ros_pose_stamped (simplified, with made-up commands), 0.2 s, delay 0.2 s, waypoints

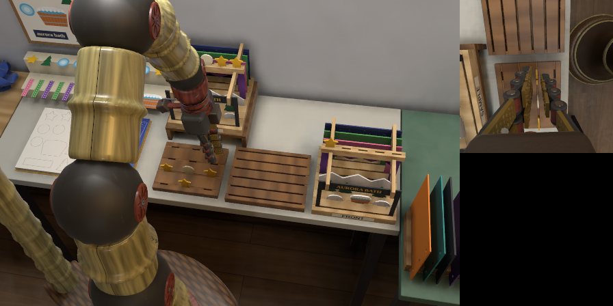R 417 249 121, 6 -10 -99, -83 -55 0, 13. Base. Camera -62 -368 1172, 39 45 -81, 70 -71 -6
pose: {position: {x: 0.4169, y: 0.2493, z: 0.1209}, orientation: {x: 0.879, y: -0.472, z: 0.050, w: 0.028}}
gripper: {position: 0.0130}
base: {forward: 0.0000, left: 0.0000, turn_left: 0.000}

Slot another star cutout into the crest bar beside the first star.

pose: {position: {x: 0.4113, y: 0.2578, z: 0.0849}, orientation: {x: 0.880, y: -0.473, z: 0.042, w: 0.019}}
base: {forward: 0.0006, left: 0.0004, turn_left: 0.000}
